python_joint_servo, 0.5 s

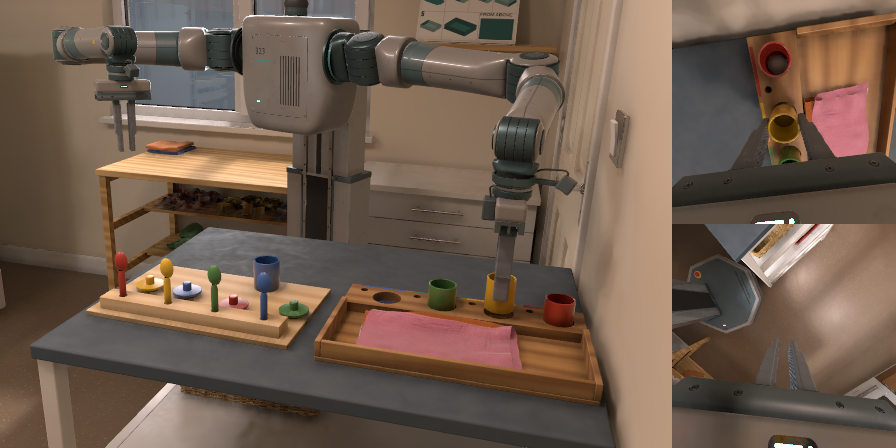R joints 89 59 -83 139 94 -94 19, 416 -263 189, 1 0 -100, 87 -49 0, 16. L joints 69 87 -81 78 92 -78 100, 448 749 75, 0 -1 -100, 94 33 -1, 49. Torso joints 767. Base. Camera 1456 1062 505, -80 -52 -30, -55 83 3
right.servo_j([1.550, 1.028, -1.451, 2.417, 1.633, -1.643, 0.327])
right.gripper.move(0.016)
left.servo_j([1.197, 1.512, -1.411, 1.358, 1.599, -1.360, 1.753])
left.gripper.move(0.049)
torso.move(0.767)
base.move(0.000, 0.000, 0.000)

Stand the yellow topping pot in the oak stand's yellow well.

left.servo_j([1.159, 1.498, -1.429, 1.343, 1.608, -1.304, 1.748])
left.gripper.move(0.045)
